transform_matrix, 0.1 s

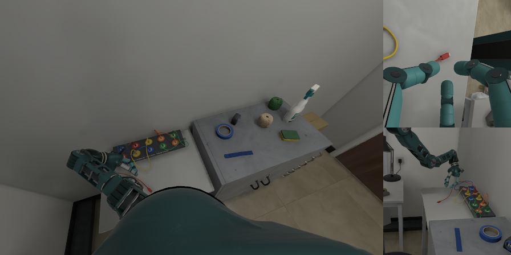R 400 218 117, -40 -58 -71, -92 20 35, 24, tips 0 -20 153, 17 10 152, -18 10 153. Base. Camera 103 -17 811, 59 -14 -79, -23 -97 0
matrix: 0.062 -0.915 -0.398 0.400 -0.792 0.198 -0.578 0.218 0.608 0.351 -0.712 0.117; gripper: 0.024; thumb: 0.000 -0.020 0.153; index: 0.017 0.010 0.152; middle: -0.018 0.010 0.153
base: 0.000 0.000 0.000

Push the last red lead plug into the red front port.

matrix: 0.041 -0.904 -0.426 0.394 -0.789 0.232 -0.568 0.213 0.613 0.359 -0.704 0.111; index: 0.017 0.010 0.153
